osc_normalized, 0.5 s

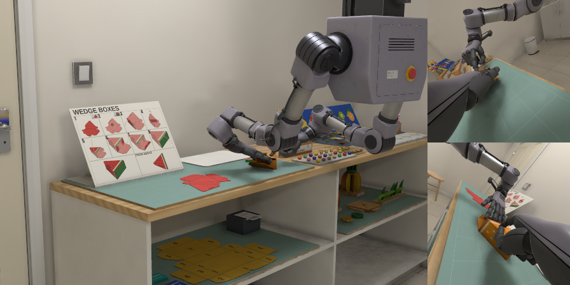R 535 -119 835, 14 36 -92, 33 86 39, 0, tips 33 78 95, 27 114 120, 5 40 64, -11 37 59, -27 36 54. L 519 71 811, -13 -12 -98, 0 99 -13, 29, tips 56 -104 74, 30 -143 97, 5 -153 102, -20 -145 98, -44 -121 85. Base. Camera -1155 1464 1297, 80 -58 -17, -59 -81 0

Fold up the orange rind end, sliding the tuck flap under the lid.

[0.000, 0.000, 0.000, 0.000, 0.000, 0.000, 1.00, 0.000, 0.000, 0.000, 0.000, -0.029, 0.010, 0.000, 0.000, 0.000, 0.000, 0.000, 0.000, 0.000, 0.000, 0.000, -0.054, 0.296, 0.018, -0.217, -0.190, 0.042, 0.38, 0.000, 0.000, 0.000, 0.000, 0.000, 0.000, 0.000, -0.003, 0.002, 0.000, 0.000, 0.000, -0.003, -0.008, -0.008, 0.000, 0.000, 0.000]
